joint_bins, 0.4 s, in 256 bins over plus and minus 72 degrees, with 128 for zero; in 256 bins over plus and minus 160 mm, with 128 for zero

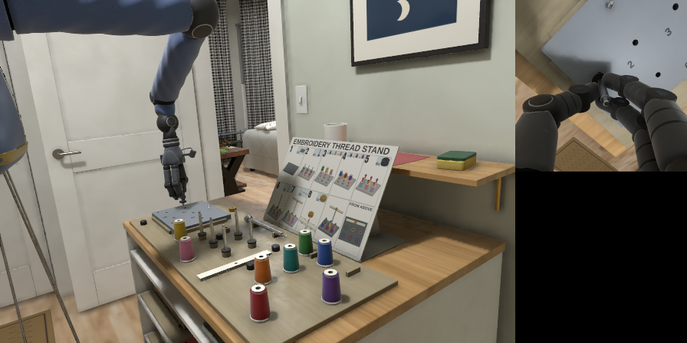R joints 93 -5 -117 97 -70 0 -42, 601 180 84, 1 -12 -99, -60 -79 9, 0, tips 0 -11 175, 15 10 178, -15 3 175. Torso joints 820. Camera 344 -1099 422, 40 89 -21, 90 -42 -8

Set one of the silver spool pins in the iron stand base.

127 128 127 127 128 127 127 0 128 128 128 128 128 128 128 128 128 128
